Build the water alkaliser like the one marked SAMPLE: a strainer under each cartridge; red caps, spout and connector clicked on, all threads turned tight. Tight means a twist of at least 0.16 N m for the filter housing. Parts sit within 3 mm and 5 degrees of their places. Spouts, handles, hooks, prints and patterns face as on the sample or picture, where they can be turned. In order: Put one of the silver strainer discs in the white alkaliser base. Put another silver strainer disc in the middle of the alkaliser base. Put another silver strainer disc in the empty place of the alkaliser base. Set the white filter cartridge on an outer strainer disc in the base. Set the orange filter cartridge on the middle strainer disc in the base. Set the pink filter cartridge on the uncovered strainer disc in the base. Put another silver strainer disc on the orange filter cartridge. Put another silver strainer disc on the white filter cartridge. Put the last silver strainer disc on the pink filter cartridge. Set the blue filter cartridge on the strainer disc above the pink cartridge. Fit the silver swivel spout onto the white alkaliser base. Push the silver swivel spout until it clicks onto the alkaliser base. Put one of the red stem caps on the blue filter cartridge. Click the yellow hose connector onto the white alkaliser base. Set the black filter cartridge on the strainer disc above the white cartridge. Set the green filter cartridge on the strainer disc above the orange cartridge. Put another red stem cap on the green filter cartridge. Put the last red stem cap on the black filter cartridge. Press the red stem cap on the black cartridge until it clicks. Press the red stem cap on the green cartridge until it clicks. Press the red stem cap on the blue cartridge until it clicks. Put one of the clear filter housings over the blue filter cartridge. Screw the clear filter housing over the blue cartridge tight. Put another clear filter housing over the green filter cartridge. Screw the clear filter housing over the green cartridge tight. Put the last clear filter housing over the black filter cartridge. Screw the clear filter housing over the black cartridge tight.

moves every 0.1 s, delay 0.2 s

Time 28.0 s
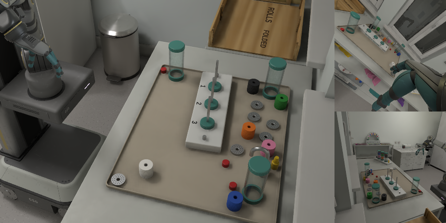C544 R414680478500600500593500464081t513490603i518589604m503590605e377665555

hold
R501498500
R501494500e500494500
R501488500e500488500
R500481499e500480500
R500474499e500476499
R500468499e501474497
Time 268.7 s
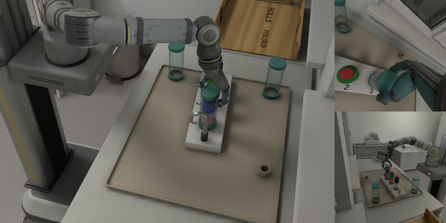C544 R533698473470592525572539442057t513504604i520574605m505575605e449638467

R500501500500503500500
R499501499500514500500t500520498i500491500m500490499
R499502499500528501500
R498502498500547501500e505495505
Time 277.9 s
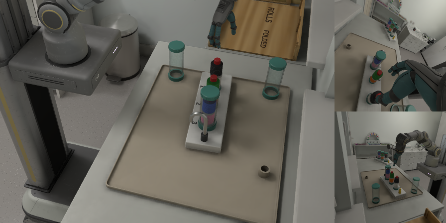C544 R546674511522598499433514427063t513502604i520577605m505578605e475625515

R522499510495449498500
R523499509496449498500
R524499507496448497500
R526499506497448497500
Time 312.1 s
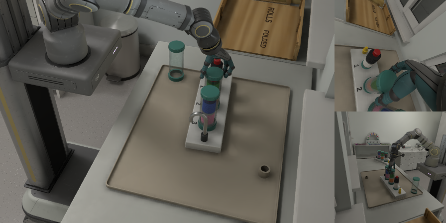C544 R537697495481598492591521537069t512498605i520580605m506580605e450620479

R499491500500453501500
R499493500500443500500
R499496501501437500500
R499499501501436500500
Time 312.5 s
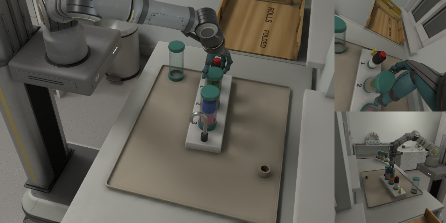C544 R537695495484598485572521566069t513498605i520580605m506580605e451625475

R499500500501435500500
R498502500500435500500t500504500i500496500m500495500
R498504500500435500500
R498507500500440500500i500496500m500495500
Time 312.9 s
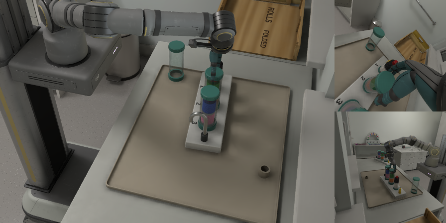C544 R537695495498598480510521597069t513498605i520580605m506580605e460637475

R499509500500449500500t500503500i500496500m500495500
R499508499500463500500t500503500i500496500m500495500
Rt500503500i500496500m500495500
Rt500503500i500496500m500501500
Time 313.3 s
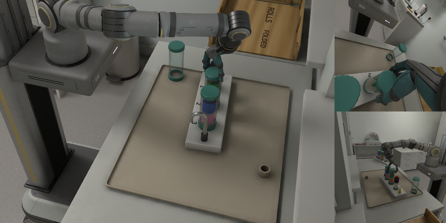C544 R537697495511598483448520583059t513503605i520574605m506574605e470644483

R500500499499498500500t500503500i500495500m500501500
Rt500503500i500501500
Rt500503500i500501500
Rt500503500
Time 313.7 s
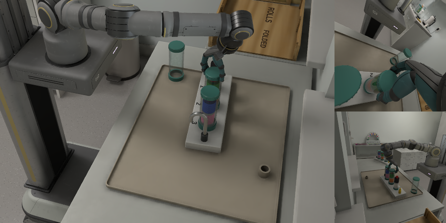C544 R537698495513598484438520576054t513506605i520572605m505573605e472645485

Rt500504500
Rt500505500i500497500m500497500
Rt500511499i499493500m500493499
Rt501517498i499490500m500490499
hold
Rt501517497i499489499m500490498
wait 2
R500499499500511500500t500518498m500491499
R500499499500523500500
R501499499500540500500
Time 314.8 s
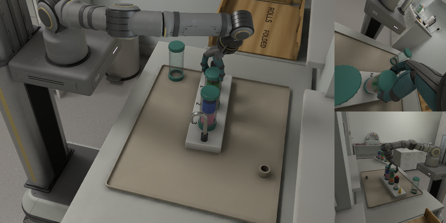C544 R537698495513598484438520576050t513509604i520571605m505571605e472645486

R501500500499551500500
R501500500499559500500
R501500499500562500500
R501500499500563499500e466477479
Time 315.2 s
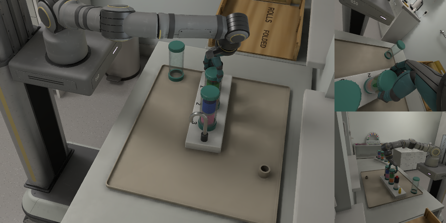C544 R537698495504598480476521595050t512509605i520571605m506572605e465641478

R501500499500563499500
R501500499499563500500
R501500498500562500500
R501500498500554500500
